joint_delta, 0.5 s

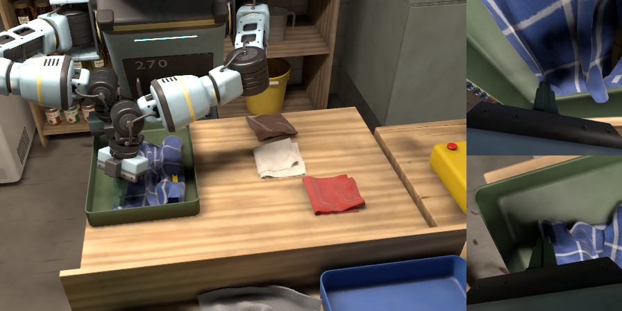R joints 126 44 -104 134 91 -78 89, 347 -155 19, -8 2 -100, 0 100 2, 2. L joints 120 -5 -98 72 79 -66 45, 552 -146 20, 27 -22 -94, 58 81 -3, 0. Torso joints 370. Base. Camera 1440 21 832, -78 10 -62, 14 99 -1

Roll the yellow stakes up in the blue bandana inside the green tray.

R501465513489512497523498 L499543500542493502501502 B500500500
